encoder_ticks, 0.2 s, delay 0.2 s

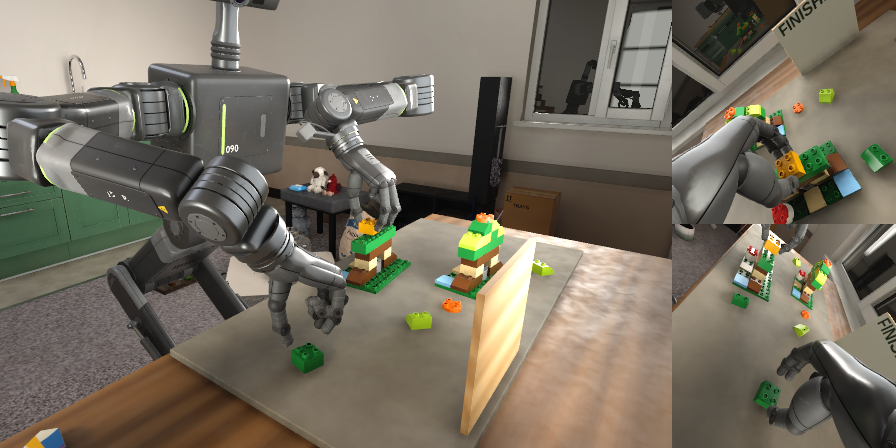R joints 98 58 -99 77 126 -62 -67, 548 -310 807, 0 1 -100, 27 96 1, 41, tips 15 19 124, 23 75 126, 7 75 125, -10 40 66, -21 39 60. L joints 104 15 -95 113 57 -94 104, 461 -21 865, 0 0 -100, -100 -10 0, 26, tips 15 -27 124, 24 -67 125, 6 -67 125, -10 -42 56, -22 -42 51. Torso joints 188. Base. Camera 880 -691 1117, -57 76 -31, 80 60 1
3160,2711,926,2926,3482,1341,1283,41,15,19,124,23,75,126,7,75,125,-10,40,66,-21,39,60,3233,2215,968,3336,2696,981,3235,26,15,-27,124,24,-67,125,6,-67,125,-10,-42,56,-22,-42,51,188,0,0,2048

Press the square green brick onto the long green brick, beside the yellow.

3157,2710,926,2926,3481,1344,1284,42,15,19,124,23,74,126,7,75,125,-10,40,66,-21,39,59,3233,2217,968,3338,2696,981,3235,11,18,-58,112,21,-51,120,5,-52,119,-11,-43,56,-22,-42,51,188,0,0,2048
